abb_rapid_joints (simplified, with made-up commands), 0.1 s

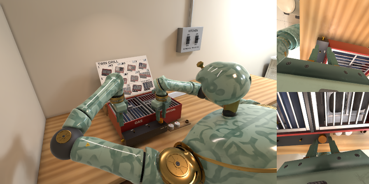R joints 104 7 -72 93 143 -138 -50, 474 21 114, -1 0 -100, 15 -99 0, 35. L joints 124 56 -84 110 158 -134 16, 473 268 177, 0 -1 -100, 100 -1 0, 28. Torso joints 195. Base. Camera -81 432 606, 81 -40 -43, -46 -89 -4
T_ROB_R: MoveAbsJ [104.3,6.7,-72.2,93.1,143.0,-138.2,-49.9], v10, fine, tool0;
T_ROB_R: g_MoveTo 34.9;
T_ROB_L: MoveAbsJ [123.9,56.4,-84.1,110.2,157.8,-133.8,15.8], v10, fine, tool0;
T_ROB_L: g_MoveTo 27.7;
Set_torso [194.9];
Set_base [0.0,0.0,0.0];

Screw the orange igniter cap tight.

T_ROB_R: MoveAbsJ [104.3,6.9,-72.2,93.6,142.4,-137.6,-76.0], v20, fine, tool0;
T_ROB_L: MoveAbsJ [124.0,56.4,-84.1,110.2,157.9,-133.9,15.8], v10, fine, tool0;
Set_base [0.2,0.0,0.0];
